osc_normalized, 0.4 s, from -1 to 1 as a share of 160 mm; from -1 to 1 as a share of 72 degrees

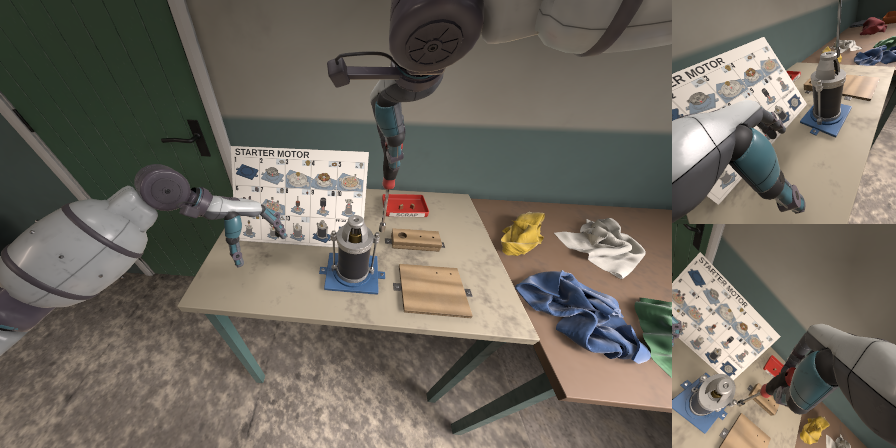R 647 -57 384, 6 -18 -98, 99 15 4, 12, tips 21 36 153, 23 81 155, 9 56 79. L 618 244 126, -18 -25 -95, -81 58 0, 111, tips 21 8 153, 34 -123 155, 9 -124 154. Base. Camera 205 7 611, 73 7 -69, 9 -100 0

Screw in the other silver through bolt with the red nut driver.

[-0.003, 0.011, -0.007, 0.001, 0.006, 0.469, 0.99, 0.000, 0.000, 0.000, 0.000, 0.000, 0.000, 0.000, 0.000, 0.000, 0.000, 0.000, 0.000, 0.000, 0.000, 0.000, -0.86, 0.000, 0.000, 0.000, 0.000, 0.000, 0.000, 0.000, 0.000, 0.000, 0.000, 0.000, 0.000]
